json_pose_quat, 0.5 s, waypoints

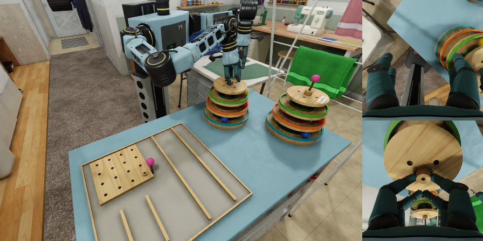R 483 -42 207, 28 10 -96, -26 97 2, 25, tips 18 -19 130, 19 22 131, -19 7 128, -19 -7 128. L 426 137 223, 0 0 -100, 41 -91 0, 112, tips 19 66 131, 19 -66 131, -19 -66 131, -19 66 131. Base. Camera 728 -740 555, -48 61 -63, 80 60 -3
{"right": {"position": [0.483, -0.042, 0.207], "rotation": [0.146, -0.129, 0.980, 0.031], "gripper": 0.025, "thumb": [0.018, -0.019, 0.130], "index": [0.019, 0.022, 0.131], "middle": [-0.019, 0.007, 0.128], "ring": [-0.019, -0.007, 0.128]}, "left": {"position": [0.426, 0.137, 0.223], "rotation": [0.001, -0.978, -0.208, 0.000], "gripper": 0.112, "thumb": [0.019, 0.066, 0.131], "index": [0.019, -0.066, 0.131], "middle": [-0.019, -0.066, 0.131], "ring": [-0.019, 0.066, 0.131]}, "base": [0.000, 0.000, 0.000]}

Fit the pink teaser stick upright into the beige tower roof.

{"right": {"position": [0.473, -0.117, 0.243], "rotation": [0.153, -0.082, 0.985, 0.020], "gripper": 0.041, "thumb": [0.018, -0.028, 0.131], "index": [0.019, 0.030, 0.131], "middle": [-0.019, 0.027, 0.131], "ring": [-0.019, -0.028, 0.131]}, "left": {"position": [0.425, 0.137, 0.223]}}
